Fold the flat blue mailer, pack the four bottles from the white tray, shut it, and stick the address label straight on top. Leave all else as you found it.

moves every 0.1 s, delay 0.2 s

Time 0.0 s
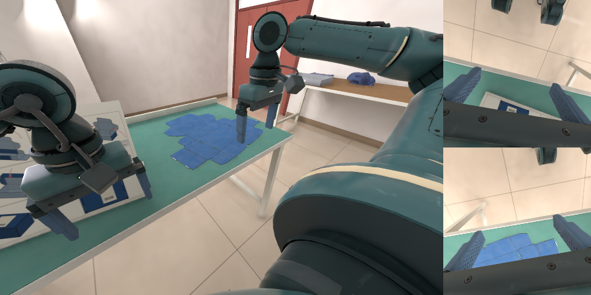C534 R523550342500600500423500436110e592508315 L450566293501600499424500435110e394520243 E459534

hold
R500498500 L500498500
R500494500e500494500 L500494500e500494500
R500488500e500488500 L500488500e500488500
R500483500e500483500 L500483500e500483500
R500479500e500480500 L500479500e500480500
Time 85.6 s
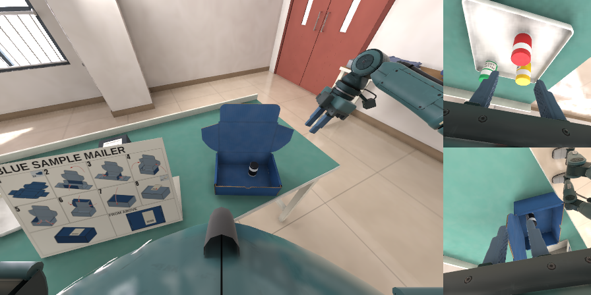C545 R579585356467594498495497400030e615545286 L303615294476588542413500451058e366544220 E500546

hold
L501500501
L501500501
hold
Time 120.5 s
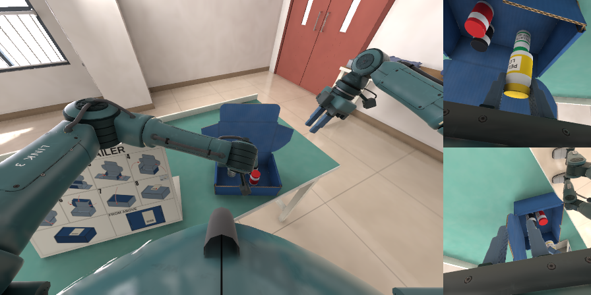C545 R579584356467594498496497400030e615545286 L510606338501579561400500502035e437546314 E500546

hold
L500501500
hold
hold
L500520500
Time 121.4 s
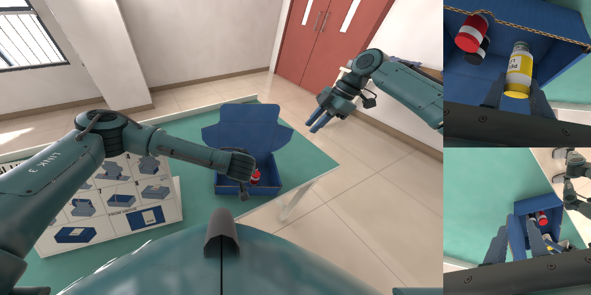C545 R579584356467594498495497400030e615545286 L510621339501579561400500501035e439555312 E500546

L500522499
L499511499
hold
hold
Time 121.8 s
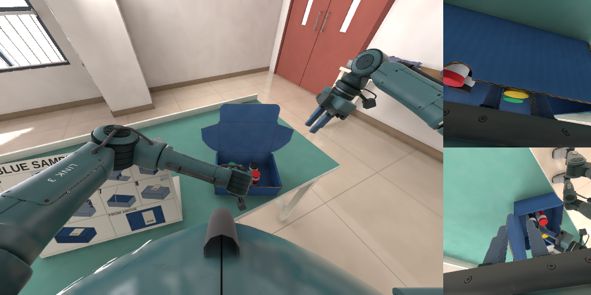C545 R579584356467594498496497400030e615545286 L510632339501578562400500501035e441561311 E500546

R500500501500500500506 L500502500499500500517
hold
R500500500
hold
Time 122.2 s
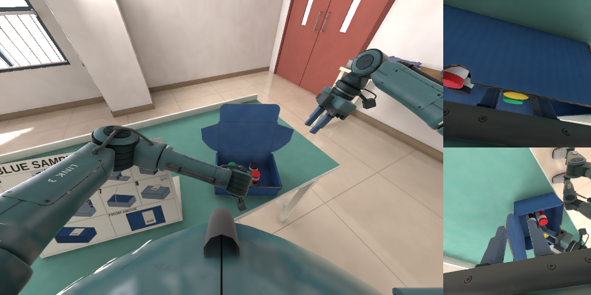C545 R579584356467594498495497400036e615545286 L510632339501579562400500501044e440561311 E500546

L499495500
L499475500
L499453500500501501500e492472507
L494444501497507502500e483462507
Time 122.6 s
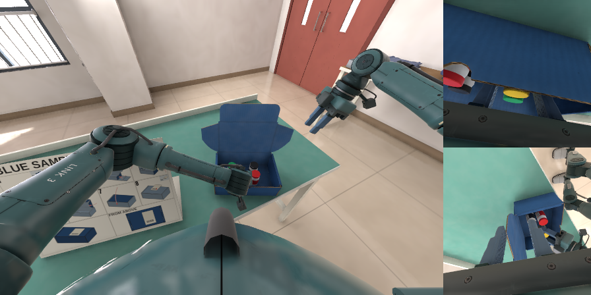C545 R579584356467594498496497400036e615545286 L510630338501579561400500501052e440561311 E500546

L487447502494514504500e470461503
L480457503491521505500e460463498
L475467503489526507500
L473471503488528507500
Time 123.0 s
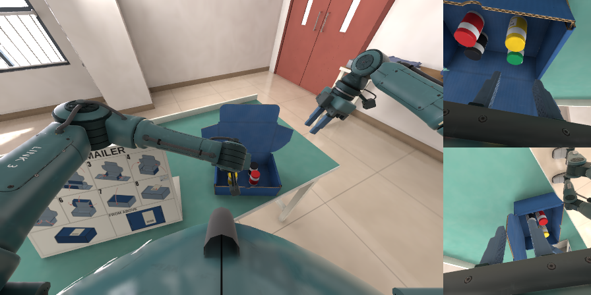C545 R579585356467594498496497400036e615545286 L505606339508584554402496521052e428543313 E500546

L472471503488528507500
L471472503488528507500
R500500500 L472473504488529507500
L475477508489530506500
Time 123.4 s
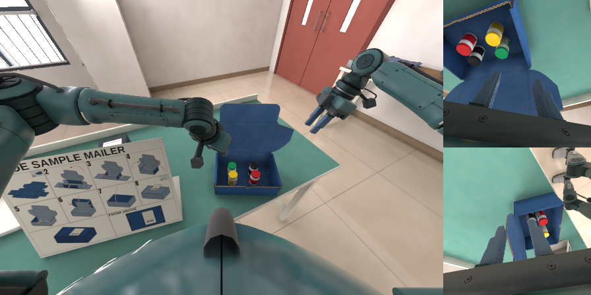C545 R579584356467594498496497400036e615545286 L494594340517592536417494556052e414534309 E500546

R498501501 L478481514490530504500
R487503508497498500500 L484490523491530500500
R476506515494497500500 L490498531493531496500
R470510517493498500500 L494504537494531494500
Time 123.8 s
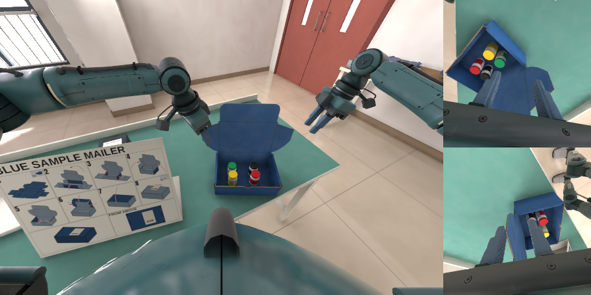C545 R577585358467594496497495400036e613545289 L483585347523597509454503589052e406531306 E500546

R471515514494498500500 L497508536495529493500
R478523506496499500500 L505525524496522495500e528516511
R485528500 L511539511498514497500
R492520498 L509530504500507499500
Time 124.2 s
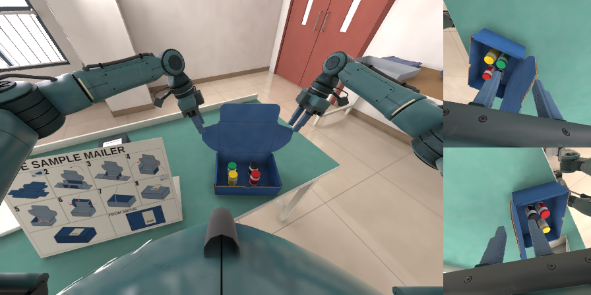C545 R565591363467594487500486401036e601548298 L483590360532594489494514599052e416538310 E500546

L503511501
hold
hold
R500500502498501500494 L503501507498501500478
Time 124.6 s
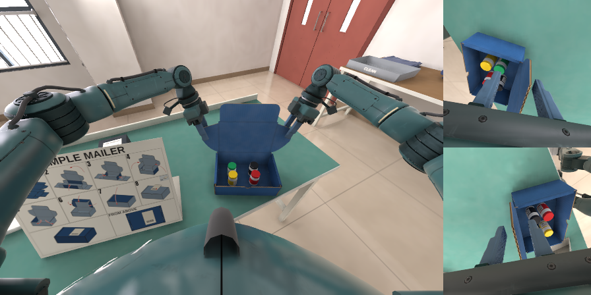C545 R563597363467594487499486401036e601550298 L485597361533594486501514599052e420542311 E500546

R500501504496502500500 L505501513496502500500
L505501509
R500500501498501500500 L502500503499500500500
hold
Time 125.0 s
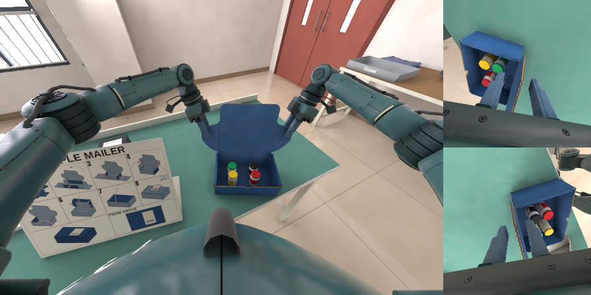C545 R563597364467593484498482402030e598550300 L487598365532593482503518598032e426542313 E500546

R499500500500500500500
hold
hold
hold
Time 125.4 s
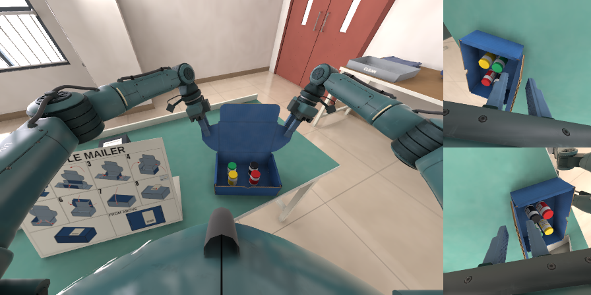C545 R563597364467593484497482402030e598550300 L487598365532593482502518598030e427542313 E500546

R500500500500500500470 L500500500500500500470
hold
hold
hold
hold
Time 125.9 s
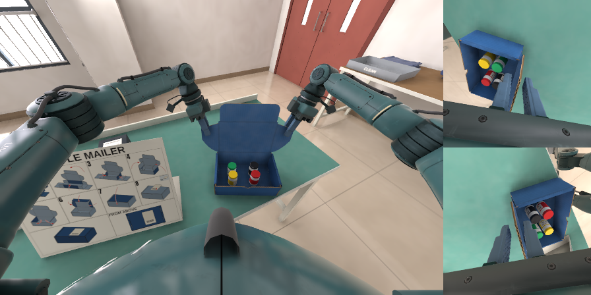C545 R563597364467593484497482402017e598550300 L487597365532593482502518598015e427542313 E500546

hold
R500499499500501500500 L500500499500499501500
R500498496500509498500e510497494 L500499496500491502500
R499497493500519497500e519497487 L500499493500481504500
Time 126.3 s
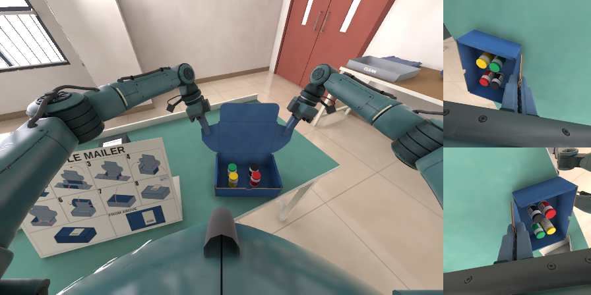C545 R563597364467593484497482402002e598550300 L487598365532593482502518598002e427542313 E500546

R498497490499528495500 L502498490500472505500
R496497488500533494500 L503498488501467506500
R495499484506533496500 L505499484507467505500e475484491
R495500479513531497500 L506500479514469503500e476481491
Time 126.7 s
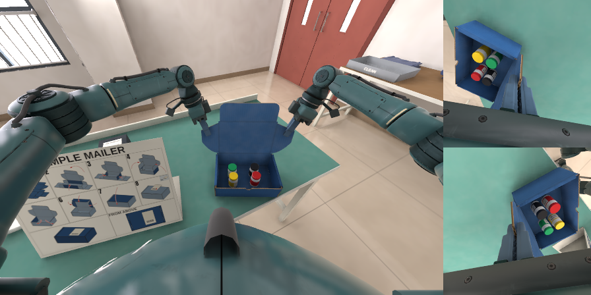C545 R562596361469595495465484408002e608549293 L487597362531595493470517594002e418540311 E500546

R493500477514531498500 L507501478514469502500
R490499483507535499500 L508500483507466501500
R488499490501538500500 L510500489502462500500
R487501493500538501500 L512502492500462499500
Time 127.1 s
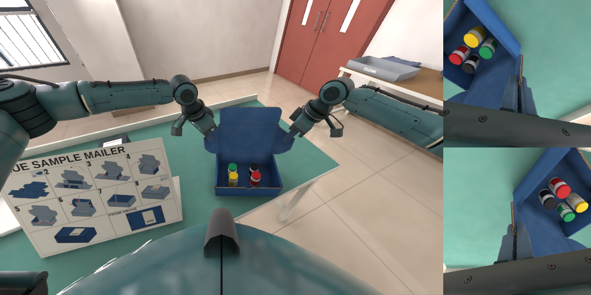C545 R560596353478594525425501434002e618549281 L490597353523594523429500570002e411533308 E500546

R487501493501536502500 L512502493501464499500e526495509
R488501494502532502500 L512502494503467499500e526495508
R489502493505528502500 L510503493506472499500e525498507
R491505490511521503500 L508507490512479498500e516500504
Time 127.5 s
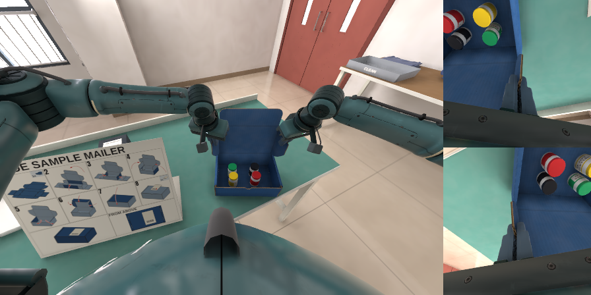C545 R555597350493594534403501478002e616551283 L494597350509594533404500528002e418531310 E500546

R493509486518514503500e505510491 L505510485518485498500e513504504
R496513482524509502500 L503514481525491498500
R497515481527505502500 L502517481528495498500
R498518482527503502500 L502520483528497498500
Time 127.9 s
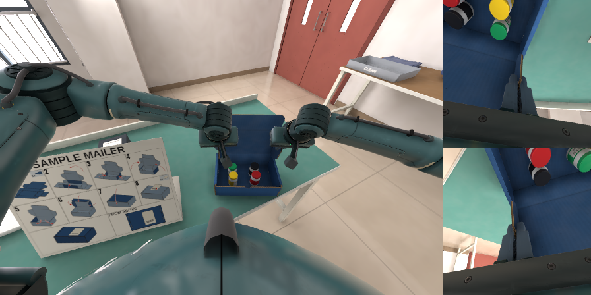C545 R552600345505583555401498512002e617556281 L497600345498584554400502493002e427532313 E500546

R498518485527502502500e503515488 L501521485527498499500e530528504
R499519488527501501500e499527483 L501522487528499499500e535532501
R499519490526500500500 L501522489527499499500e535536498
R499514492516499500500 L501515492517500500500
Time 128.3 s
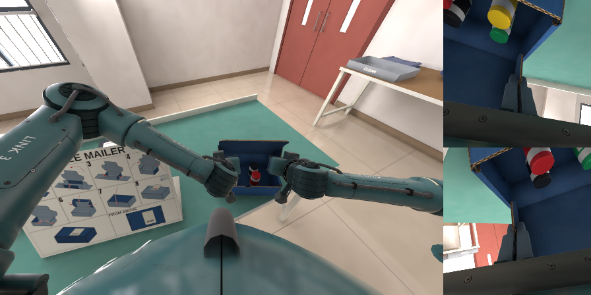C545 R551608337508554584401492514002e618566273 L497608337498555584401508492002e439544314 E500546

R498504497506499500500 L500506497507500500500
hold
hold
R499499501499499500526
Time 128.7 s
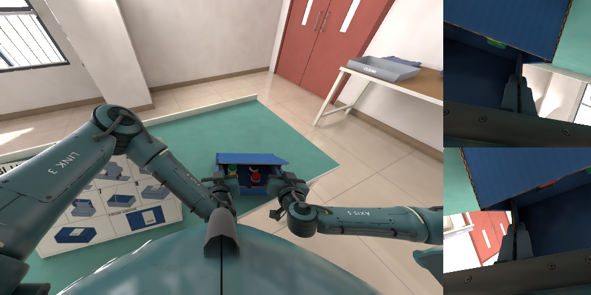C545 R551613334508536593401489512002e617572270 L497613335498537593401511493002e444550313 E500546

hold
R500499501500499500500
hold
hold
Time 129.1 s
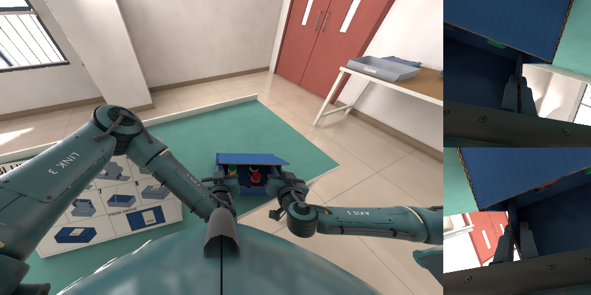C545 R551612334507536593401489512020e617572270 L497613335498537593401511494002e444550313 E500546

hold
R500500499 L500500500
R499499489496499500500
R499498477490498499500
R505499475484496498500
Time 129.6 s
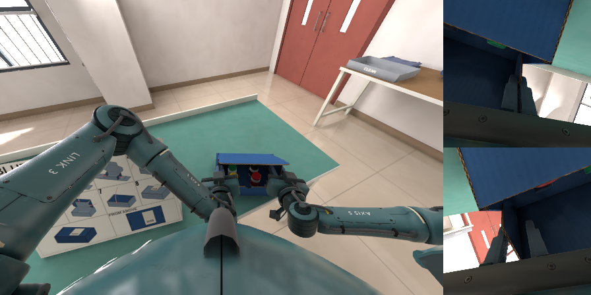C545 R551612334507536593401489511028e617572270 L497613335498537593401511493002e444550313 E500546

R512501479480495497500
R523502487477494497500
R532501493476493499500
R525498497478494509500
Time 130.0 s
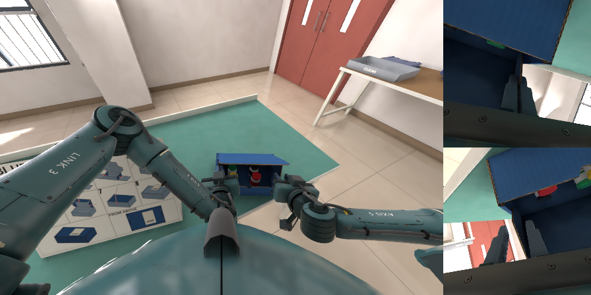C545 R554612324503559581400495507028e625561263 L497613335498536593401511493002e444550313 E500546

R511496498479496520500
R502493498480498524500
R498492499482499525500
R496492499483499525500
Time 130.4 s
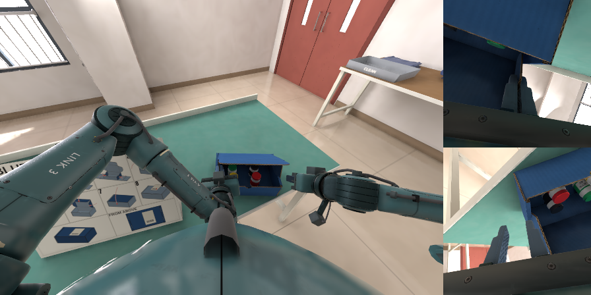C545 R562611322484580558403478504028e632546250 L497613335498536593401511493002e444550313 E500546

R495491499484499525500
R495491499484499524500
R495491499484499524500
R495489499484499525500
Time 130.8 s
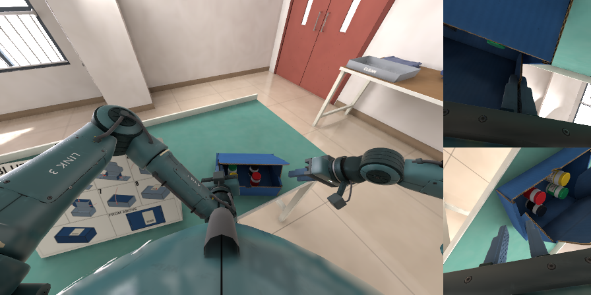C545 R561608322456581540415449511028e633543246 L497613335498537593401511493002e444550313 E500546

R495488498483499527500
R494486499481499529500
R495484500480499531500
R496482500480499532500
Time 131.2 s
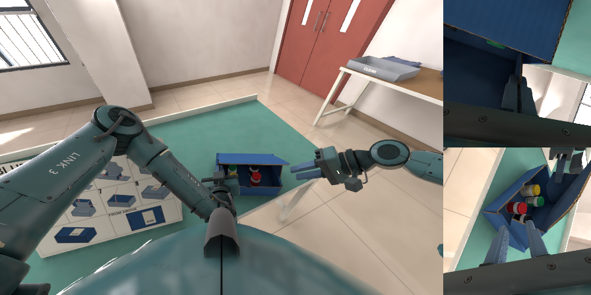C545 R559602322424562520443423528028e632545249 L497613335498537593401511493002e444550313 E500546

R496482501482499530500
R496486502485499524500e494524508
R496489502488499518500e493531501
R497491500489500516500e492534496
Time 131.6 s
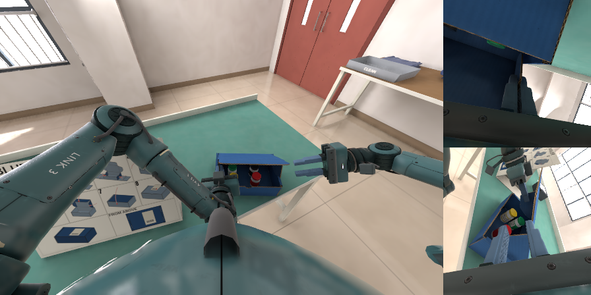C545 R558596322405531507476415548028e631550253 L497613335498537593401511493002e444550313 E500546

R492492501491500515500e491533496
R478494501493500511500e489531499
R472495502495500507500e489525501
R483497501
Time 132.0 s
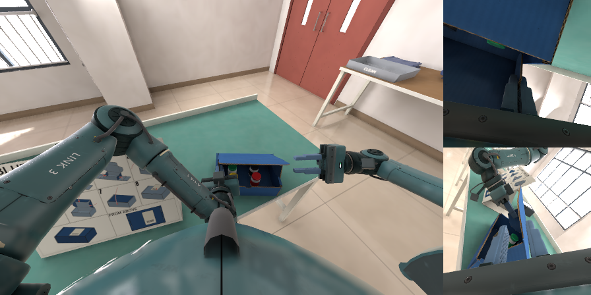C545 R555592323400506503497421561028e627563253 L497613335498537593401511493002e444550313 E500546

R495499500500500501500
hold
hold
R500500500500500500472 L500500500501500500540
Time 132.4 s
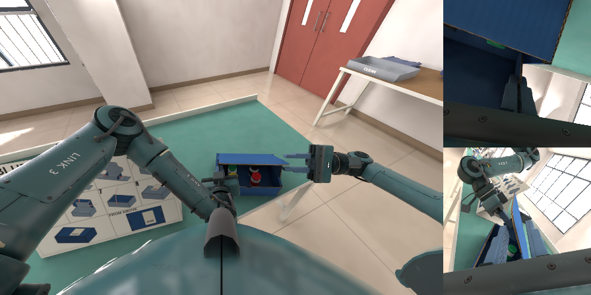C545 R548591323400500503502423564028e624570253 L497613335498537593401511493002e444551313 E500546

L500500500501500500540
L500500500500500500540
L501500500500500500540
L501500500500500500540
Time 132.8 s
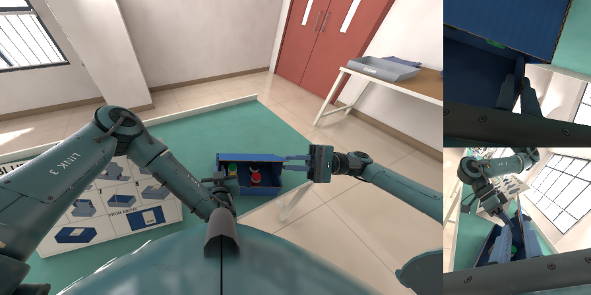C545 R548590323400500503502423564015e625570253 L497613335498536593401510494016e445551313 E500546

L500500500500500500540
L500500500500500500536
hold
hold
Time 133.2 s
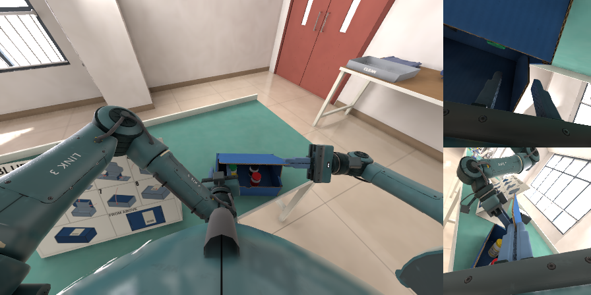C545 R548590324400499503502423564002e625570253 L497614335498536593401510494052e445551313 E500546

hold
hold
hold
L500500496498500500500
L500499484494501500500
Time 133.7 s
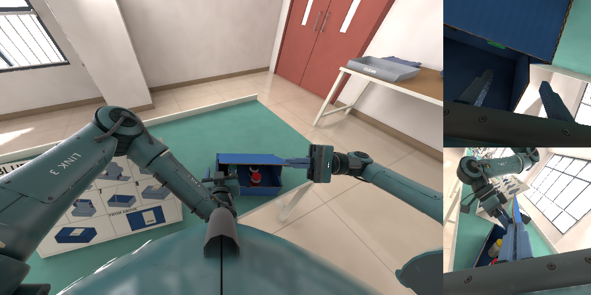C545 R548590324400499503502423564002e625570253 L497613335498536593401510494075e445551313 E500546

L498499475489503501500e494494501
L493500476483505503500
R500502499503500500500 L480502483478506505500
R500504498510500499500e498507496 L459502491476506506500e441469496
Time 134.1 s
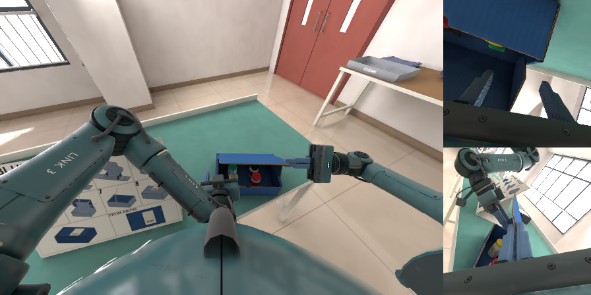C545 R548590323400499503502423564002e625570253 L497613327500547588400509496075e441548314 E500546

R500507497520500499500e494516492 L453494497476509509500e434455489
R500511495532501499500e487528486 L471476502477515512500e450443484
R501515495541501500500e480537483 L492462504479521514500e470438482
R501518496547501499500e479535486 L501457504480524515500
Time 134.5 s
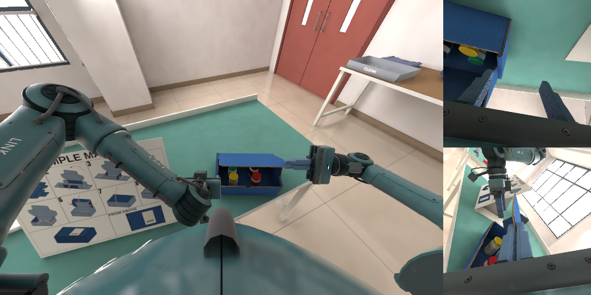C545 R548592322400500502501414552002e624573251 L483612324502572569400499504075e422536312 E500546

R501518498549501499500e481527491 L503458505482525516500
R500518501549501499500e482522496 L509460505484526515500
R500517504548501499500e482520500 L521467503487528515500
R500514506544501499500e483517503 L536479501492530514500
